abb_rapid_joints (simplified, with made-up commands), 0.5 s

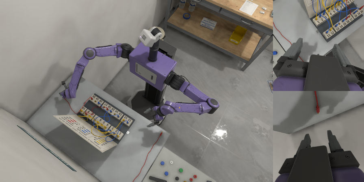R joints 111 41 41 69 -72 -99 -21, 600 -508 974, 0 -69 -72, 98 -14 13, 53. L joints 147 93 55 139 -57 -79 29, 418 223 1128, 47 -43 -77, -68 -73 -1, 94. Torso joints 772. Base. Camera 829 405 2477, -36 -25 -90, -59 81 1
T_ROB_R: MoveAbsJ [111.2,40.5,40.9,69.2,-72.2,-98.8,-21.2], v10, fine, tool0;
T_ROB_R: g_MoveTo 53.5;
T_ROB_L: MoveAbsJ [147.2,92.7,55.1,139.1,-56.9,-78.7,28.9], v10, fine, tool0;
T_ROB_L: g_MoveTo 94.0;
Set_torso [772.3];
Set_base [0.0,0.0,0.0];

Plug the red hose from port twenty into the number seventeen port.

T_ROB_R: MoveAbsJ [96.7,28.1,37.7,51.3,-75.3,-98.3,-27.2], v150, fine, tool0;
T_ROB_L: MoveAbsJ [147.1,92.7,55.1,139.1,-56.9,-78.6,28.8], v10, fine, tool0;
